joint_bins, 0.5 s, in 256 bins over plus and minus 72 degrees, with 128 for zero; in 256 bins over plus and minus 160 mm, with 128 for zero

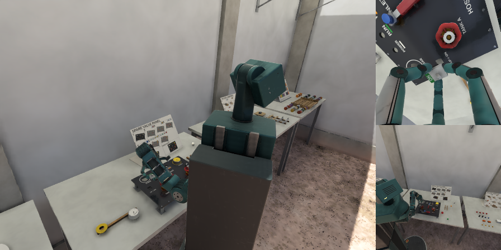R joints -84 34 98 -47 -111 -126, 218 451 151, 8 5 -100, -99 -7 -8, 28, tips 0 -23 152, 18 11 152, -19 11 152. Torso joints 677. Base. Camera -569 -42 899, 85 32 -42, 36 -93 4

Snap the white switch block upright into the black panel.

129 127 110 137 139 137 22 128 127 129 130 129 129 126 129 129 128 128 128 128
